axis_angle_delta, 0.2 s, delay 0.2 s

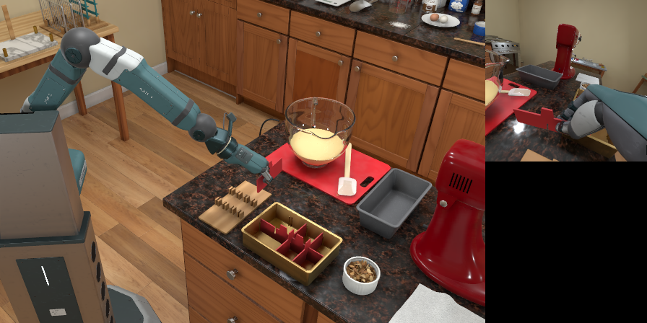R -73 -646 1041, 30 -40 -86, -72 -69 7, 0, tips 15 38 125, 21 50 126, 4 54 125. Base. Camera -1161 -479 1915, 80 -8 -60, -9 -100 1

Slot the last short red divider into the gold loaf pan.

position: 0.0 0.0 0.0; rotation: -0.34 0.60 -0.72 0.1; gripper: 0.0; thumb: 0.2 0.9 -0.3; index: 0.0 -0.2 -0.1; middle: 0.0 -0.3 -0.1
base: -4.6 0.0 -1.0
